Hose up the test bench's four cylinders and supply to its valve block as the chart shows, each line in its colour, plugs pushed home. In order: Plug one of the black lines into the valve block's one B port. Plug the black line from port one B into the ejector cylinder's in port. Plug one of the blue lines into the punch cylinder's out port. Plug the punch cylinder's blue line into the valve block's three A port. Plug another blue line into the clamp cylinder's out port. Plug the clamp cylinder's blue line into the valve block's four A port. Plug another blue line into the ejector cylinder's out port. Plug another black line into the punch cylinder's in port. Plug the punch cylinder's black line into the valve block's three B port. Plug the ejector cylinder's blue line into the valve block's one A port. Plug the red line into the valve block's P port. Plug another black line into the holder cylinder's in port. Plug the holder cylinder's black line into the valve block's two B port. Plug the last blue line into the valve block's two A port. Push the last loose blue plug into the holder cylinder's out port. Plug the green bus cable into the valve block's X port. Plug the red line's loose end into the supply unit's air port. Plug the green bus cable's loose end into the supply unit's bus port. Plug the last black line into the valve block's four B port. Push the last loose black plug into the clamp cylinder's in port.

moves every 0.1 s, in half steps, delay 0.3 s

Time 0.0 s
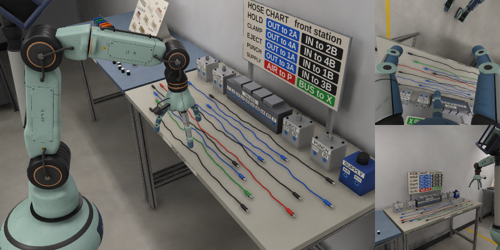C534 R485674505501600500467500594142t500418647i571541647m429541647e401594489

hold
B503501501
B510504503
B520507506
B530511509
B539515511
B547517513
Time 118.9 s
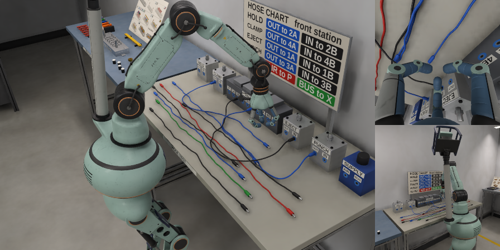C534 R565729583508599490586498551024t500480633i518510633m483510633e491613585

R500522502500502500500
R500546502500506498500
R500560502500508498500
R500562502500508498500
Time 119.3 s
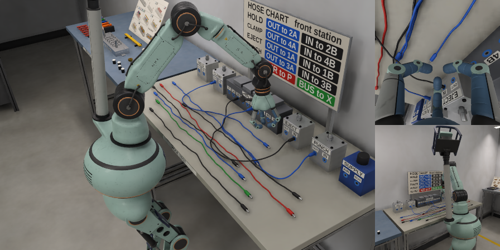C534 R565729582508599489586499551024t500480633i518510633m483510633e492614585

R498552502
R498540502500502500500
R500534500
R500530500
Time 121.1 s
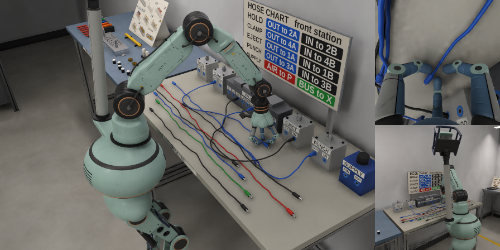C534 R565750582508599488589498545023t500481633i517510632m483510633e502624586

R500502498i496497500
R498502498498500502500t500505500i496497500m504497500
R498502498t500504500i496497500m505497500
R498502498t500504500i496498500m505498500
R498502498t500504500i496498501m505498500
R498502498t500505499i496498500m505497499
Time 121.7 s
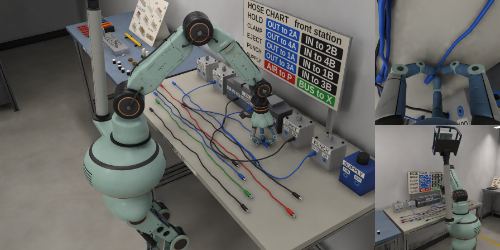C534 R565750582508599488589499545014t500485633i513507632m486508633e502624586

Rt500506499i496497500m505496499
Rt500504499i498498500
R498504500t500501498i500499499m505496499
Rt500501498m505496499
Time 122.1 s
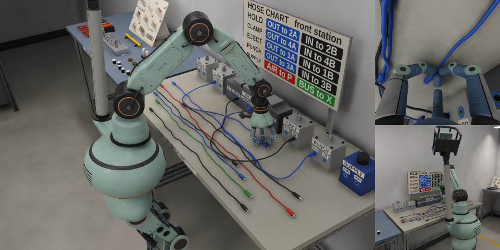C534 R565750582508599488589499545005t500489634i509506633m492506633e502624586

Rt500503498i498498498m502498498
R500500500t500506497i495496497m503497496
R502482500
R504460502t500505497m503497497
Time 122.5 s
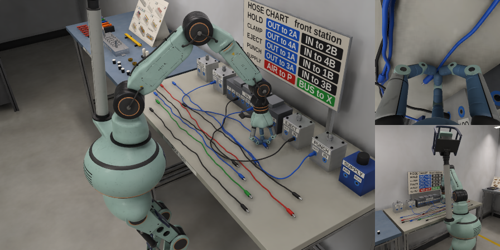C534 R565750582508599488589499545004t500489634i509506633m494504634e502623586

R504450502i496497498
R502456502m502497498
R502474502
hold
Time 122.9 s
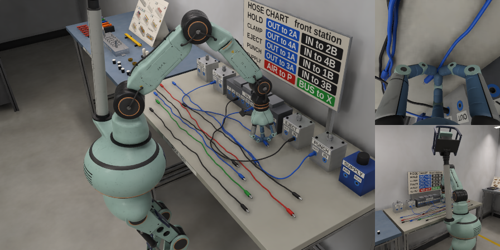C534 R565746582508599488589499545003t500490634i509506633m495505633e500621586

hold
hold
hold
hold
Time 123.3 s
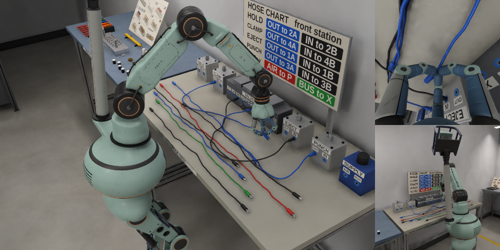C534 R565739582508599488589499545003t500489634i509506633m495505633e497618586

hold
hold
hold
hold
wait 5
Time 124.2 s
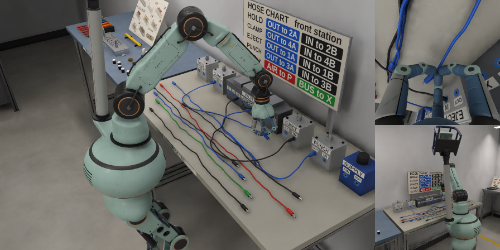C534 R565739582507599488589499545003t500489634i509506633m495505633e497619586

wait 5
Ri496497497
hold
hold
R498498502500492500500
R494498506500484500500t500509493i490494492m508493492
R492498512500474500500t500516488i482489483m517488483
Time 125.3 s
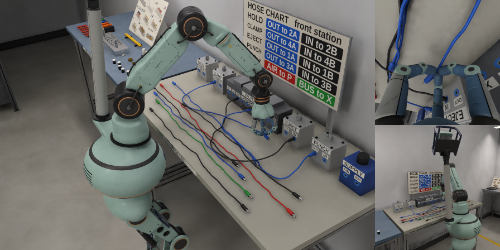C534 R565739582507599488589499545003t500489634i509506633m495505633e497619586

R489498516500466500500t500522480i475485472m523485472
R489496516500464500500t500523480i474485471m524484471
R489494516502464500500i474485471m524484471
R487496516502462500500t500523479m525484470
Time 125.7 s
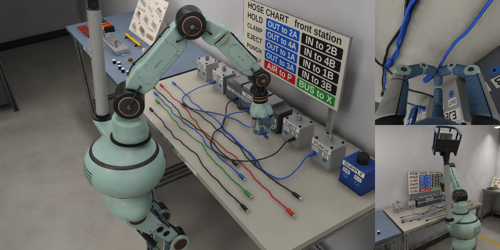C534 R564739584509599489581499559001t500490633i508505632m495504632e496617586

R487498516500462500500i473485470
R487498518500462500500t500523478i473485469m525483469
R489496518500462500500
R489496516500464500500
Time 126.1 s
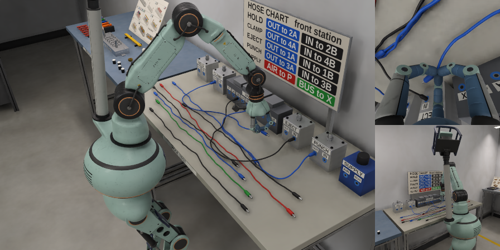C534 R561738587512599492561499579000t500491633i507504632m496505632e493615587

R490496514500464500500
R487496516500462500500m526483469
R487496516500462500500
R489496516500462500500
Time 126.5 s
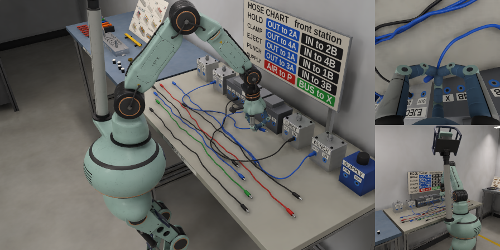C534 R559738591514599496536499593000t500491633i507504632m496505632e491613587

R489498516500464500500t500523478
R487498516500464500500i474485469
R487496516500462500500
R489496516500462500500
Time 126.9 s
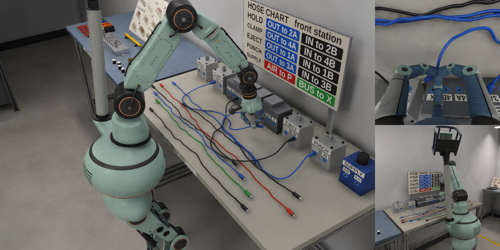C534 R556737595515599499508499600000t500491633i507504632m496505632e488612588

R489498516500462502500
R491498516500464502500
R493498516500464500500
R494500514500464500500
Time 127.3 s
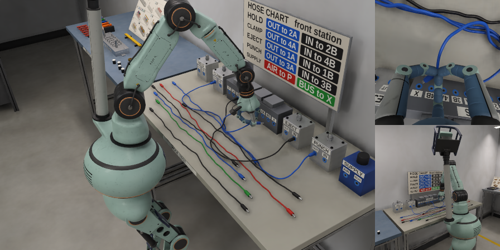C534 R554736598515599503479500598000t500492633i507504632m496505632e487610588

R496502514502464500500
R499504518502468500500
R503506522500476500500
R509512530500486500500
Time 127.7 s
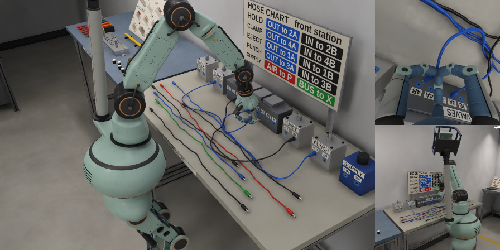C534 R552736602513599507453500588000t500492633i507504632m495505632e486610589

R515518533
R511512520
R504504506
hold
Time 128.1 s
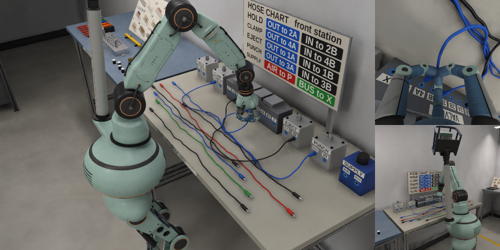C534 R553738608511599509440500580000t500492633i506504632m495505632e488612590

hold
R502500500500498498500
R508500500502494496500
R510500498502492494500
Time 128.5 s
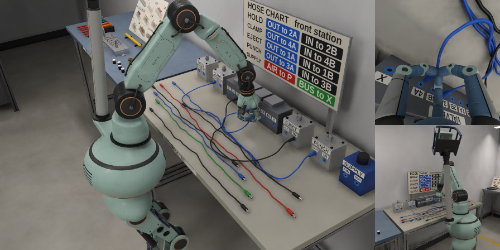C534 R554739609511599509440499580000t500492633i506504632m495505632e490613592

R510500500502492494500
R508502504
R506504506
R508506508
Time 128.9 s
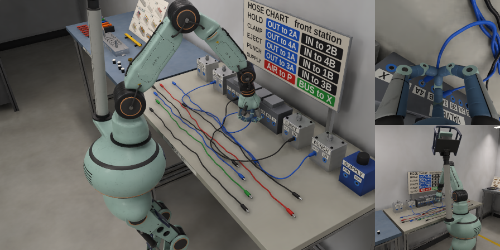C534 R556739609514598511436501577000t500492633i506504632m495505632e490613591

R508504506
R508502504
R508498504i474484469
R510498504t500521481i476485473m524484472
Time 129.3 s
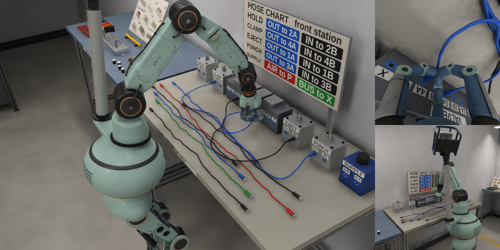C534 R558740611515598512435501576000t500492633i506504632m495505632e491614592

R512498504t500523478i474484469m526483468
R500500500
hold
hold
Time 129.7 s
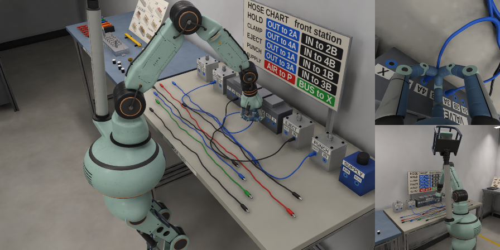C534 R559740611515598512435501576000t500492633i506504632m496505632e492615592

hold
hold
hold
R502500502504500492500t500522480i476485472m525484471
R504500504511502482500t500519484i479487478m521486478
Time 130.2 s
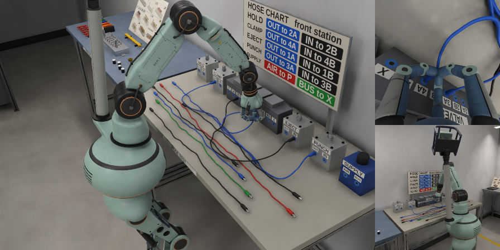C534 R559740611515598512435501576000t500492633i506504632m495504632e492615592

R506500504513502478500t500518485i479487479
R510500502511502478500t500520482i477486475m523485474
R514500504506502486500t500522480i475485471m525484471
R516500507t500523478i474484468m526483468
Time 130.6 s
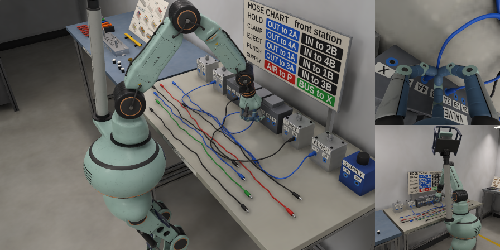C534 R559740612523596517436502577000t500492633i506505632m496505632e491614591

R520500509
R524500513t500523478i474484469
R526500513
R524500511
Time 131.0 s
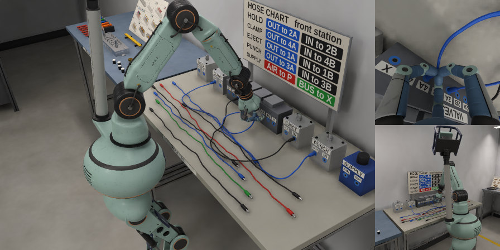C534 R560740612530593520437504577000t500492633i506505632m496505632e490613591

R524500513
hold
R514500506
R504500500
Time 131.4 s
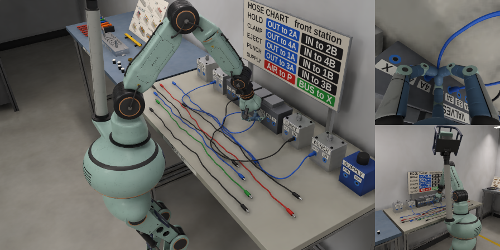C534 R561740613530593520437504578000t500492633i506505632m496505632e491614591

R496500498
R492500496
R492500496
hold
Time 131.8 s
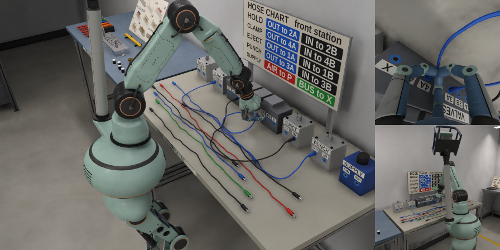C534 R561740613531593520437504578000t500492633i506505632m496505632e490613591

hold
R496498498
R494498498t500516485i481488479m519487479
R494498498t500501494i497497493m502496493
R492492496t500490499i509504500m489504500
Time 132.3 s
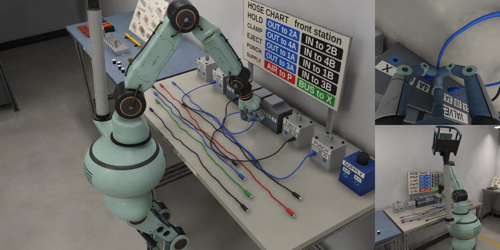C534 R561740612531593520437504577000t500492633i506505632m496505632e489613591

R484472489t500489500i511506501m486505501
R479452481500502500500t500490501i512506503m486506503
R485456475500512502500t500496501i506503502m494503502
R491470472500524504500i501501500
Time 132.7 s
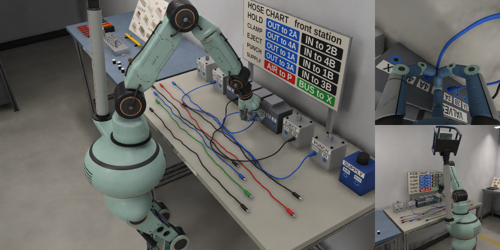C534 R560739611530593520437504577007t500486631i510506630m491506630e489612590

R495484470498532504500m501500500
R497490468498536506500
R497496466498536506500
R499498464498536504500
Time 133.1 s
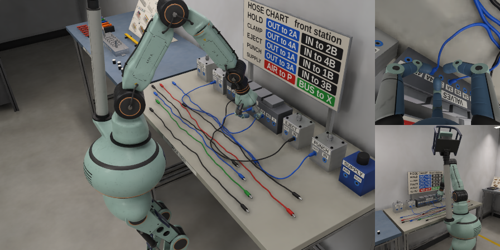C534 R556730606532594516447503585025t500480633i518510633m482510633e481607588

R499498462498536504500
R499498462500536506500
R499498464500536506500
R499500464500538504500
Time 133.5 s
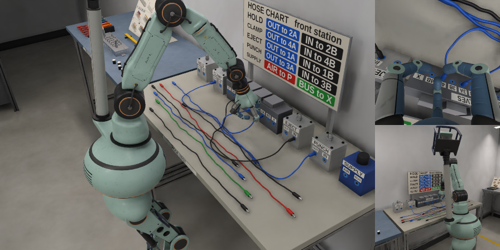C534 R556729598531595506472503596024t500480633i517510633m483510633e479605587

R499500466500536504500
R499498466500536504500
R499498466500536504500
R499500464502536504500
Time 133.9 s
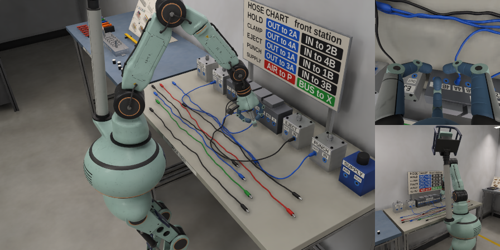C534 R556729589528596498500502600024t500480633i517510633m483510633e479605586

R499500464502536504500
R499498464502536504500
R499498462502536504500
R499500464502536504500
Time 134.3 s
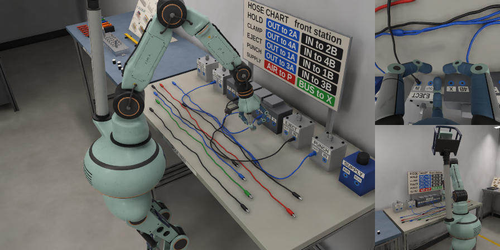C534 R556729581524597492527501596024t500480633i517510633m483510633e480606584

R499500462502536504500
R499500462504536504500
R499500462504536502500
R499500462502536502500
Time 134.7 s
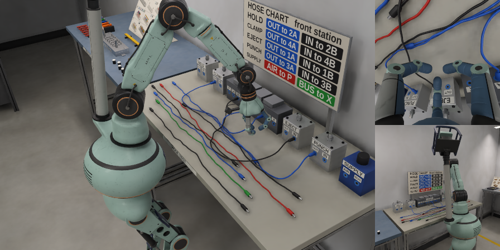C534 R555729573518598488553500585024t500480633i517510633m483510633e482606582

R499500460502536502500
R499500460504536502500
R499502460504536502500
R499502462504534502500
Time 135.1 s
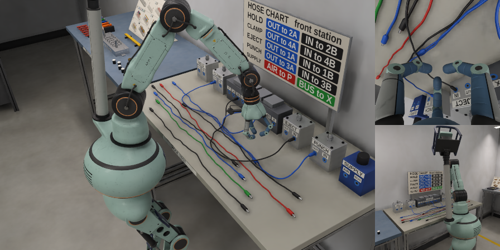C534 R555729564513598487574500567024t500480633i517510633m483510633e484607579

R499500468504528500500
R499500474502522500500
R500500488500512500500
hold
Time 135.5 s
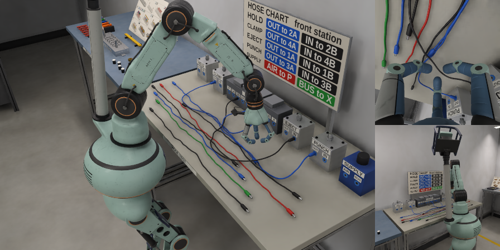C534 R555729555508599488589499546024t500480633i517510633m483510633e486609575

R500500500
hold
hold
hold
R500520514508500500500
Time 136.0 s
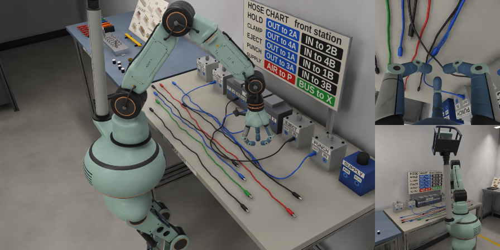C534 R555729553507599488592498539024t500480633i517510633m483510633e487609574

R499542528514498498500
R497556534518496497500
R497560538520498497500
R497552528516498497500
R500538514508498498500
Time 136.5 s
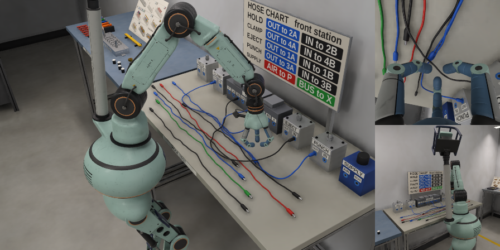C534 R554732555507599491592497539024t500480633i517510633m483510633e489611573

R498530506
R498526502502500500500
R502516502
R506508502
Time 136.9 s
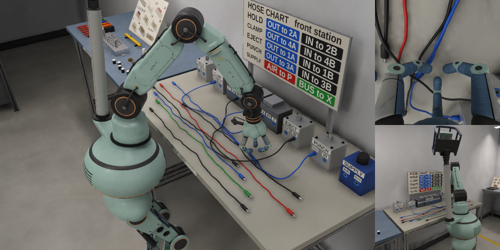C534 R554745562509600504591490540024t500480633i517510633m483510633e494616572

R508506504
R510504506
R514504506t500501500
R518504507
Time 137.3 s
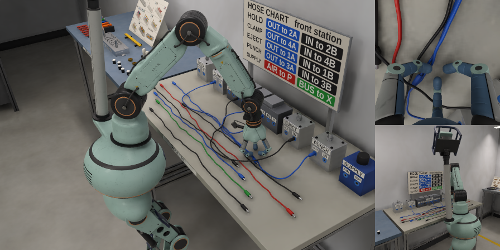C534 R554749563509600504591490540024t500480633i517510633m483510633e497618572

R524504509
R526504511
R526504509
R524500507t500500501
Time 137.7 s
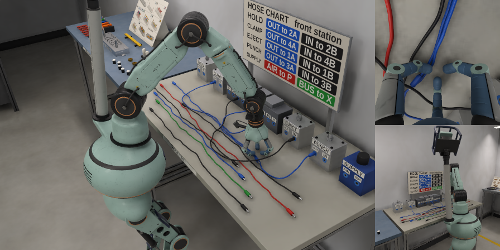C534 R557749564509600504591490540024t500480632i517510633m483510633e498619572

R514482502
R502460496
R489444482494504500500
R475440465488506502500
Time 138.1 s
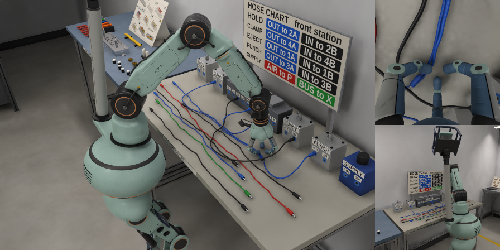C534 R562749566509600504591490540023t500480632i517510633m483510633e500621573

R469444455484506503500
R468454451482508503500
R473464457486508504500
R479474467490506504500
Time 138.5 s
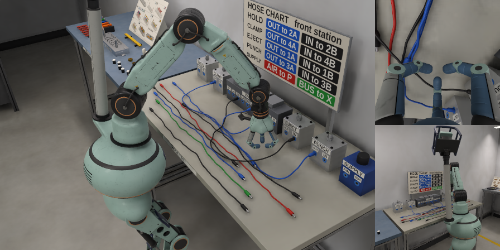C534 R560738562509600500592492538023t500481633i517510633m483510633e494615573

R489486482492502502500
hold
hold
hold
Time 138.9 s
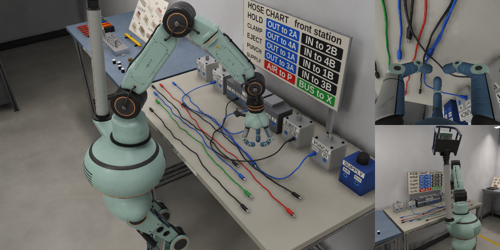C534 R554730553507599490594497534023t500481633i517510633m483510633e487610573

R497520516508500500500
R493542530516498499500
R491552536520498497500
R491552534520498497500
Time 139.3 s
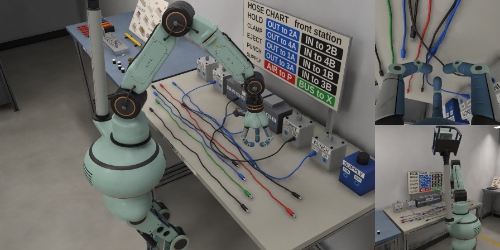C534 R554729552506599487594498534023t500481633i517510633m483510633e486609573

R493546522512498498500
R498534510506498500500
R498528504
R500526502
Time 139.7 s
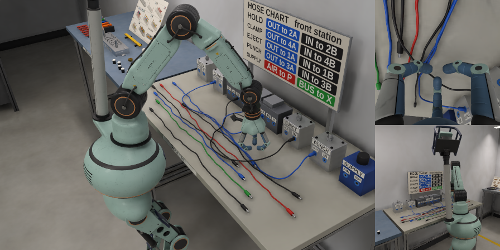C534 R552740559508600501594493534023t500481633i517510633m483510633e491613572

R500516500
hold
hold
R500500500
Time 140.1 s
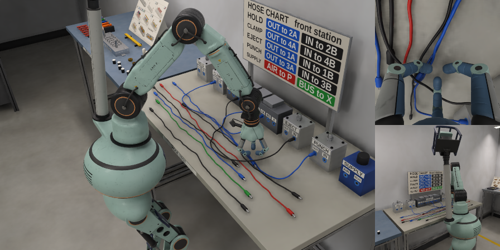C534 R551747561507600503593492535023t500481633i517510633m483510633e495616571

R500504500498500498500
R500506500
R498506500
R498508500
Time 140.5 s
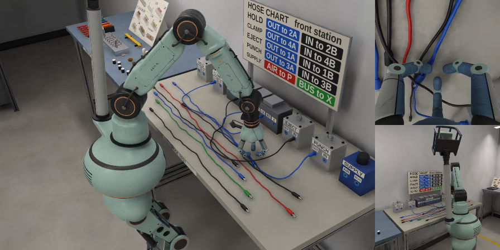C534 R551747561508600504593492535023t500481633i517510633m483510633e495616571

R500508500
R500506500
R500506500t500499500
R500500500
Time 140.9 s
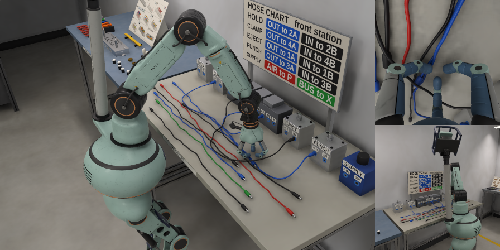C534 R551749561508600503593491535023t500481633i517510633m483510633e496617571

hold
Rt500498501
hold
hold
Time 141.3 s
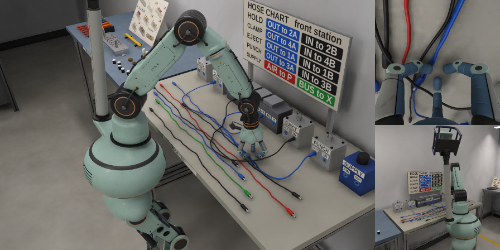C534 R551749560508600503593491535023t500481632i517510633m483510633e496617571

Rt500499501
hold
hold
R502500500
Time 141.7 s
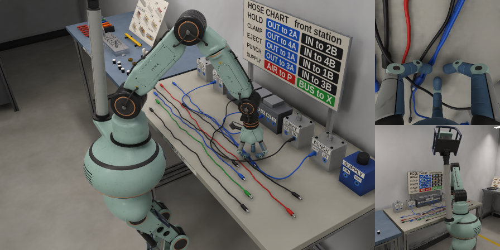C534 R551749561508600503593491535024t500480632i517510633m483510633e496617571

R504500502
R506502502t500499501
R506502502
R506504502t500500501
R506504502
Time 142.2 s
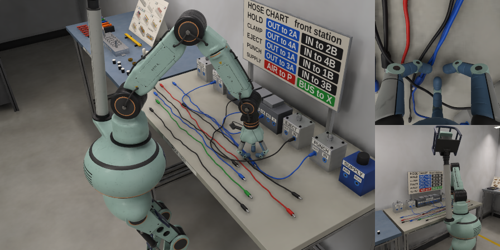C534 R552749561508600503593491535024t500480632i517510633m483510633e496617571

R508506504
R510506504
R512506504
R516506507
